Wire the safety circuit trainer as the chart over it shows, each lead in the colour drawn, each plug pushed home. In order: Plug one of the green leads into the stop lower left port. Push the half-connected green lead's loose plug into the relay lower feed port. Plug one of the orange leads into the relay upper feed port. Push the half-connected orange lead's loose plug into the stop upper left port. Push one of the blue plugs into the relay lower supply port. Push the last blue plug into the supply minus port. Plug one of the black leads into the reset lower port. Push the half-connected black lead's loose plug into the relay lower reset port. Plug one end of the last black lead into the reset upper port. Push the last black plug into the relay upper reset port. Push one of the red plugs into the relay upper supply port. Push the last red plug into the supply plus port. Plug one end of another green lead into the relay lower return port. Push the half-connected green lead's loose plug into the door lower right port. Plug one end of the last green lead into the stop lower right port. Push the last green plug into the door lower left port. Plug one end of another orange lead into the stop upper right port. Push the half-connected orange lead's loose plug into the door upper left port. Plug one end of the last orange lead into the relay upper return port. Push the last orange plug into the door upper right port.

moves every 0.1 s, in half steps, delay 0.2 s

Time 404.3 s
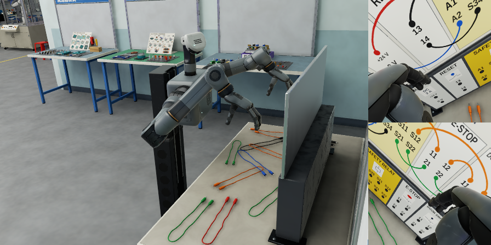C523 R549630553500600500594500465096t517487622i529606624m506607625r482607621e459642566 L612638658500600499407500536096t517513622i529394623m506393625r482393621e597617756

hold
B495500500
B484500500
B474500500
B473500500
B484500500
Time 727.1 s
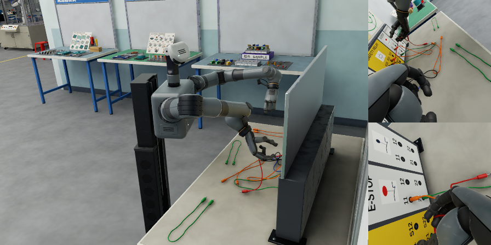C523 R585678580596523483471582451034t517520623i526573624m506569624r487541566e497607547 L609680705500600500531500595014t517475608i526432609m506457575r487460567e545642772

Rm500515502 B500500413
Rm500508501 B500500414
Rm500500501 B500500423
Rm500497500 B500500431
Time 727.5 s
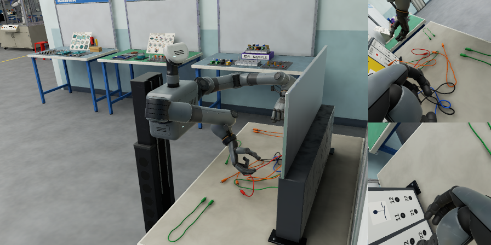C523 R555678549587524456458582462037t517520623i526573624m506575624r487541566e466607542 L613680664500600500556500583014t517475608i526432609m506457575r487460567e568642750

R512498511 B500500439
B500500446
B500500452
L494496499 B500500460
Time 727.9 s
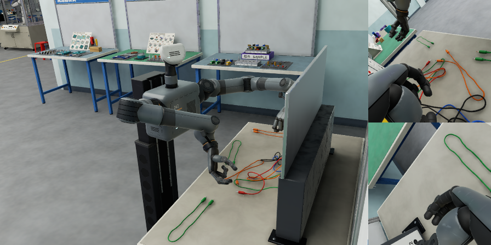C523 R530678535576524440450581470037t517520623i526573624m506573625r487541566e440607545 L610680635500600500571500570014t517475608i526432609m506457575r487460567e583642726

R500500500 B500500470
B500500480
R507498505 L504502505 B500500490
R504500502 L502500503500498500500
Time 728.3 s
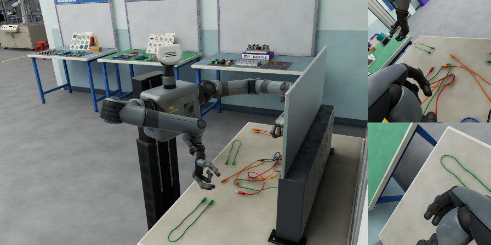C523 R514678528569524432447582476036t517520623i526573624m506573624r487541566e425607549 L604680619501600500579500561014t517475608i526432609m506457575r487460567e589642711

hold
hold
hold
hold
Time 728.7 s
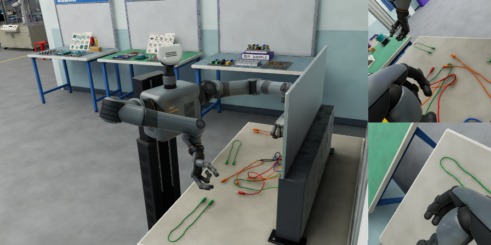C523 R513678527568524431447582476036t517520623i526573624m506573624r487541566e423607550 L604680618500600500579500561014t517475608i526432609m506457575r487460567e589642709

R498500501 L482506484500508500500
R497500502502500499500 L460512466500518500500
L437522443500530500500
L423530429500538500500
L416542424500540500500
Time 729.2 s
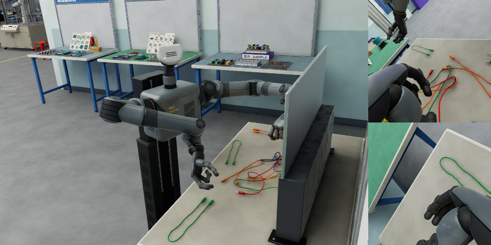C523 R513678528568524431447582477036t517520623i526573624m506573624r487541566e423607550 L600681615500600500583500556014t517475608i526432609m506457575r487460567e590644706

R500500500 L417548425500538500500e498532414
L421554430500536500500e493530414
L424560433500536500500e486532414
L425566435500534500500e478534415
